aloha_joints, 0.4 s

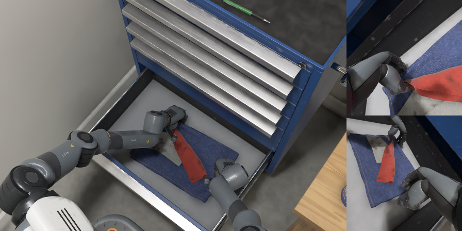R joints 65 29 -110 71 74 -20 32, 548 -55 256, -27 -6 -96, 74 63 -25, 30, tips 16 24 123, 26 70 125, 6 70 125, -15 71 121. L joints 39 22 -80 33 20 -18 73, 637 222 191, -3 1 -100, -100 -2 3, 36, tips 17 -22 123, 26 -74 125, 6 -75 124, -15 -74 121. Torso joints 275. Base. Camera 145 -284 1879, 28 30 -91, 63 -77 -6
[0.689, 0.378, -1.404, 0.581, 0.352, -0.306, 1.274, 0.38, 0.017, -0.022, 0.123, 0.026, -0.074, 0.125, 0.006, -0.075, 0.124, -0.015, -0.074, 0.121, 1.126, 0.510, -1.927, 1.232, 1.288, -0.346, 0.552, 0.31, 0.016, 0.024, 0.123, 0.026, 0.070, 0.125, 0.006, 0.070, 0.125, -0.015, 0.071, 0.121, 0.275, 0.000, 0.000, 0.000]

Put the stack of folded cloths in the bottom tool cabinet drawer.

[0.672, 0.408, -1.385, 0.641, 0.311, -0.331, 1.296, 0.27, 0.017, -0.026, 0.124, 0.025, -0.066, 0.125, 0.006, -0.066, 0.125, -0.015, -0.066, 0.121, 1.126, 0.510, -1.927, 1.232, 1.288, -0.346, 0.552, 0.31, 0.016, 0.024, 0.123, 0.026, 0.070, 0.125, 0.006, 0.070, 0.125, -0.015, 0.071, 0.121, 0.275, 0.000, 0.000, 0.000]
